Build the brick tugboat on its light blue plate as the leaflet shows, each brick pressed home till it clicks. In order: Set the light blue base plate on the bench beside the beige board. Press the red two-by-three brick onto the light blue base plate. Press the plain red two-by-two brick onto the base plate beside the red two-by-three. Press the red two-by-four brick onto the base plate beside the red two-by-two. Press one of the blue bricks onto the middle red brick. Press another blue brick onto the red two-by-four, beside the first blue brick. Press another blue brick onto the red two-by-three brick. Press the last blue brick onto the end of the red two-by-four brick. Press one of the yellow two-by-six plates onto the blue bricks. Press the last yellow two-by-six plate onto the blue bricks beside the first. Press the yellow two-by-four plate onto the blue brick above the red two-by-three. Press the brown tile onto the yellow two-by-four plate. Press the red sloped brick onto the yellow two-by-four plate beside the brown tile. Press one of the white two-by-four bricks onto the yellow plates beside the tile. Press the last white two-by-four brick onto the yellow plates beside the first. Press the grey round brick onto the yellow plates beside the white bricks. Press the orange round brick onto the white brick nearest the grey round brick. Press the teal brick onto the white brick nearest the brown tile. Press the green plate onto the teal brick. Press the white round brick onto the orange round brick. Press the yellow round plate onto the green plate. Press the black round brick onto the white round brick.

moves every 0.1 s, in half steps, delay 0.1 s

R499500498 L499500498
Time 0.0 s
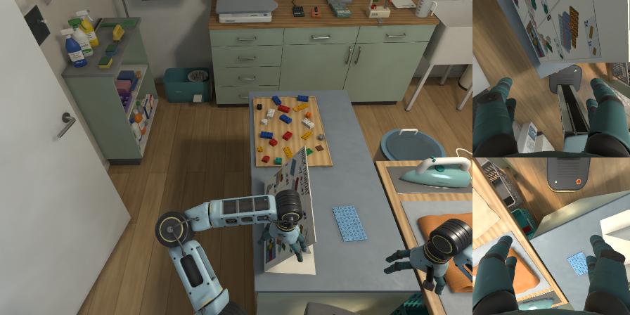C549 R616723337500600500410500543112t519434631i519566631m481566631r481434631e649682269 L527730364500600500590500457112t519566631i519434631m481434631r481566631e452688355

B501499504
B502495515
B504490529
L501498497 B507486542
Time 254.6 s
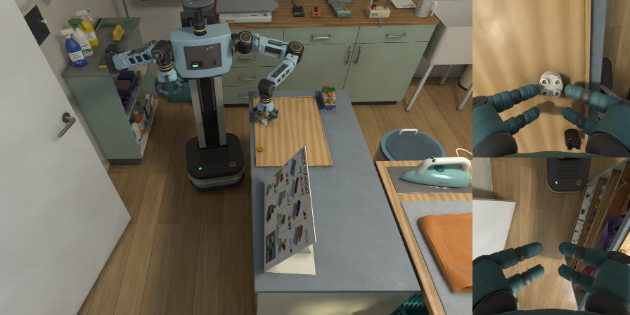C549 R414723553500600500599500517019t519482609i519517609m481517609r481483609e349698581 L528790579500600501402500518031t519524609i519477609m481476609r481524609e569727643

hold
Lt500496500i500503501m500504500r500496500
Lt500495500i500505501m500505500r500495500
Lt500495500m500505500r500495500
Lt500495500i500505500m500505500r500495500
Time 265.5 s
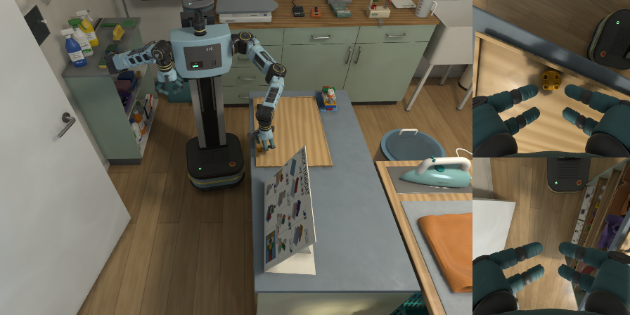C549 R414723553500600500599500517019t519482609i519517609m481517609r481483609e349698581 L524789526500600500462500592032t519524609i519476609m481476609r481524609e541733601

L498526505
L500526504
L500518504
hold
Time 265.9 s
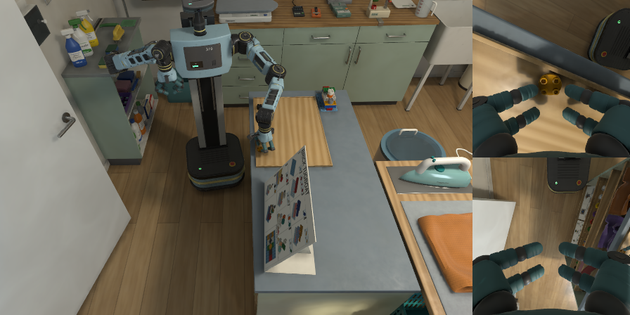C549 R414723553500600500599500517019t519482609i519517609m481517609r481483609e349698581 L523793526500600500462499592032t519524609i519476609m481476609r481524609e541734601

hold
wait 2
Lt500495500i500505500m500505500r500495500
hold
Lt500495500i500505500m500505500r500495500
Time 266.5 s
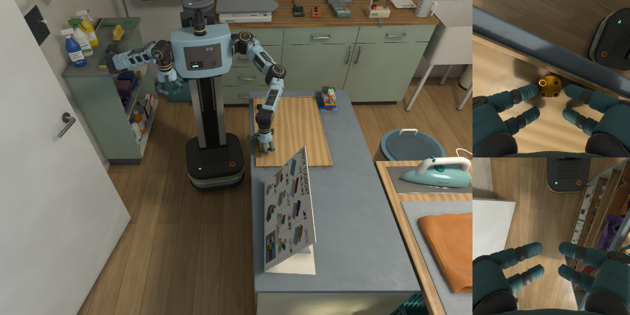C549 R414723553500600500599500517019t519482609i519517609m481517609r481483609e349698581 L523794526500600500462500592030t519523609i519477609m481477609r481523609e541734601

Lt500495500i500505500m500505500r500495500
Lt500500499i500499500m500505500r500495500
Li500499500m500505500r500495500
L501502502t500502500m500505500r500495500
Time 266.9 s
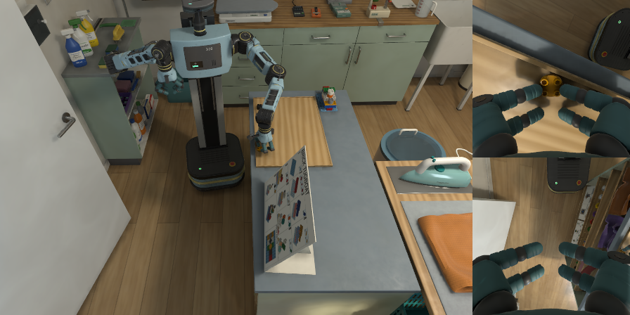C549 R414723553500600500599500517019t519482609i519517609m481517609r481483609e349698581 L523793527499600500462500592020t519518609i519481609m481483609r481517609e541734601

Lm500505500r500495500
Lm500505500r500495500
Lm500505500r500495500
Lm500505500r500495500
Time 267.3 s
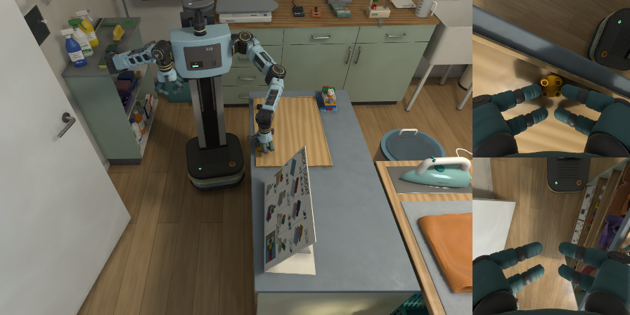C549 R414723553500600500599500517019t519482609i519517609m481517609r481483609e349698581 L523794526499600500462500592023t519519609i519480609m481489609r481510609e541734601

Lm500505500r500495500
Lm500500499r500500499
Lt500498499i500503499m500501498r500499498
Lt500497498i500504498m500502497r500498497
Li500505498m500503498r500497498
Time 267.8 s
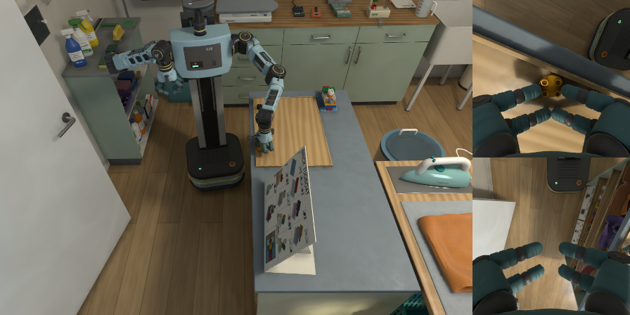C549 R414723553500600500599500517019t519482609i519517609m481517609r481483609e349698581 L523794526499600500462500592020t519518608i519482608m481493608r481507608e541734601

L501490504497500499500t500497499m500503498r500497498
L505472509497498499500i500505498m500504498r500497498
L521454526497492499500t500496499r500496498
L548444552500482500500t500496498i500506497m500505497r500495497
L577446582500474500500
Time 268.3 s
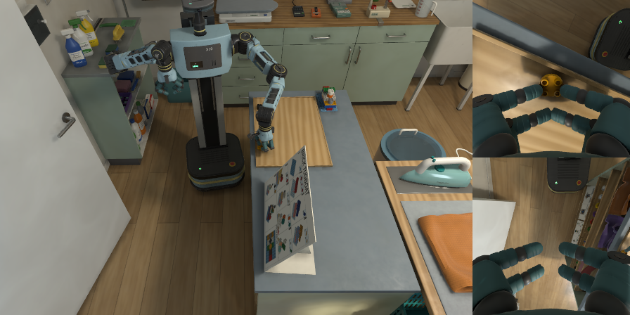C549 R414724553500600500599500517019t519482609i519517609m481517609r481483609e349698581 L524790527500600499461501592020t519518608i519482608m481494607r481506607e543733603

L601454605500466500500i500507496
L613460621503460501500
L621464629503458501500
L622466631503456501500
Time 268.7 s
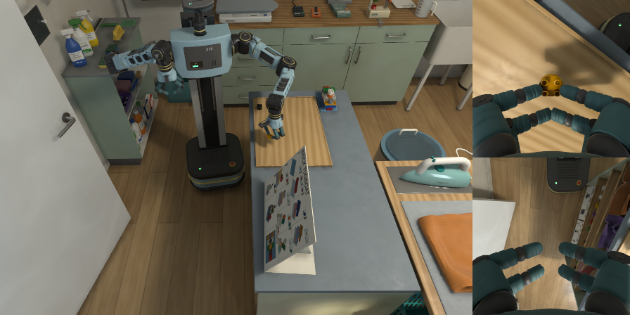C549 R414723553500600500599500517019t519482609i519517609m481517609r481483609e349698581 L541782544500600498443502582020t519518609i519482608m481494607r481506607e561730622

L622466631503456501500
L622468631503456501500
L622466631503456501500
L622466631503456501500
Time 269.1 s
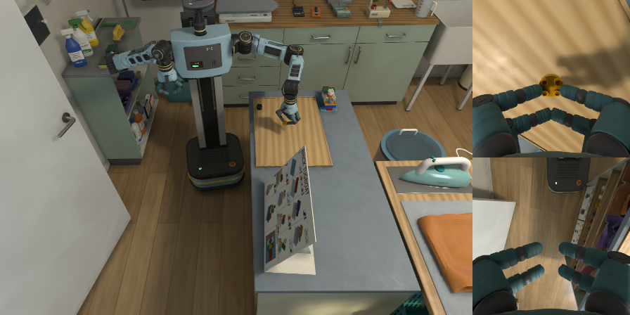C549 R414723553500600500599500517019t519482609i519517609m481517609r481483609e349698581 L561777564500600498425501566020t519518609i519482608m481494607r481506607e569724644

L622466631503456501500
L621466629502456499500
L619466630502456499500
L618466628502456499500
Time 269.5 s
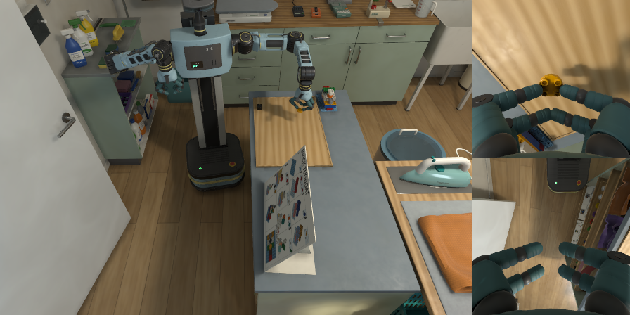C549 R414723553500600500599500517019t519482609i519517609m481517609r481483609e349698581 L579772582500600499413501549020t519518609i519482608m481494607r481506607e571717659

L618466628502456499500
L618466628502456499500
L617466626502458499500
L613468619500460500500e487486537
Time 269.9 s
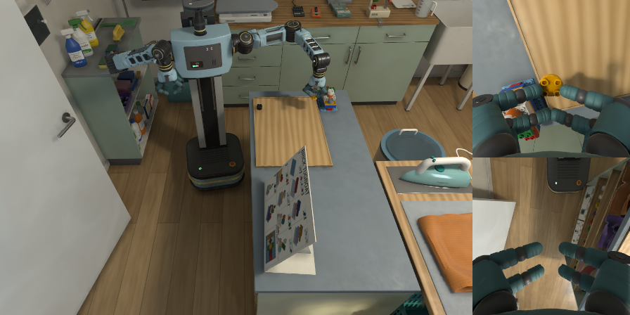C549 R414723553500600500599500517019t519482609i519517609m481517609r481483609e349698581 L598767602500600499404500526020t519518609i519482608m481494607r481506607e568710673

L603472610500462500500
L585486592501468497500
L560502567501478497500
L535512540501486497500
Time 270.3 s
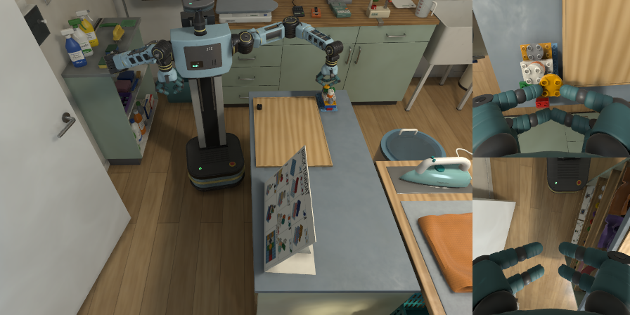C549 R414723553500600500599500517019t519482609i519517609m481517609r481483609e349698581 L617763621500600499400500503020t519518609i519482608m481494607r481506607e566707679

L516510519
L505504509
hold
hold
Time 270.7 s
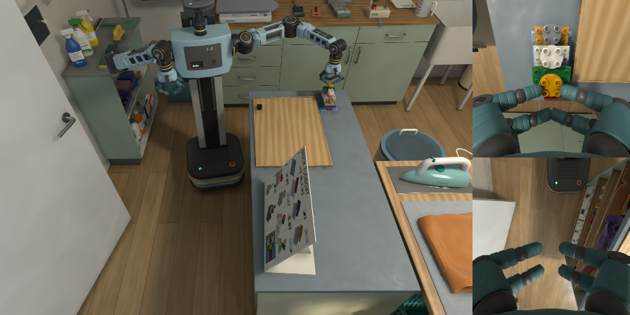C549 R414723553500600500599500517019t519482609i519517609m481517609r481483609e349698581 L621765625500600499400500499020t519518609i519482608m481494607r481506607e566707679

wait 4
L496498500
hold
hold
hold
L496506501504500500500
